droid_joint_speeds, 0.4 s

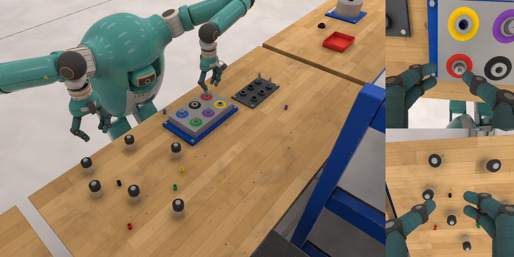R joints 140 106 -91 116 116 -104 -51, 379 -367 1069, -1 0 -100, -3 100 0, 40, tips 0 -29 146, 12 28 146, -12 28 146. L joints 125 74 -83 131 -73 86 -6, 373 163 964, 2 5 -100, 3 -100 -5, 36, tips 0 27 145, 12 -26 147, -12 -26 147. Torso joints 408. Base. Camera 1052 -603 1700, -52 50 -70, 71 71 -2

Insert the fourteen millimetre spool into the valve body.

[0.00, 0.00, 0.00, 0.00, 0.00, 0.00, -0.01, 0.69, 0.000, 0.000, 0.000, 0.000, 0.000, 0.000, 0.000, 0.000, 0.000, -0.08, 0.67, -0.09, -0.14, 0.00, 0.07, -0.82, 0.71, 0.000, 0.000, 0.000, 0.000, 0.000, 0.000, 0.000, 0.000, 0.000, -0.001, 0.000, 0.000, 0.000]
